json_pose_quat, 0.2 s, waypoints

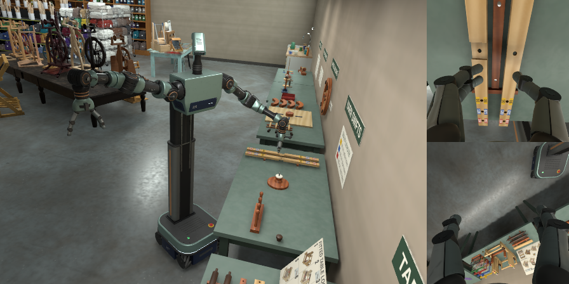R 261 -810 596, 0 0 -100, 0 100 0, 126, tips 0 -75 146, 12 74 147, -12 74 147. L 340 633 88, 0 0 -100, 55 -83 0, 51, tips 0 35 146, 12 -34 147, -12 -34 147. Base. Camera 1572 -1245 1170, -66 62 -43, 66 75 5
{"right": {"position": [0.261, -0.810, 0.596], "rotation": [0.000, 0.000, -1.000, 0.000], "gripper": 0.126, "thumb": [0.000, -0.075, 0.146], "index": [0.012, 0.074, 0.147], "middle": [-0.012, 0.074, 0.147]}, "left": {"position": [0.340, 0.633, 0.088], "rotation": [0.002, 0.958, 0.288, -0.001], "gripper": 0.051, "thumb": [0.000, 0.035, 0.146], "index": [0.012, -0.034, 0.147], "middle": [-0.012, -0.034, 0.147]}, "base": [0.000, 0.000, 0.000]}

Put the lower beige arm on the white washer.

{"right": {"position": [0.262, -0.810, 0.596]}, "left": {"position": [0.318, 0.662, 0.073], "rotation": [0.000, 0.958, 0.288, -0.001]}}
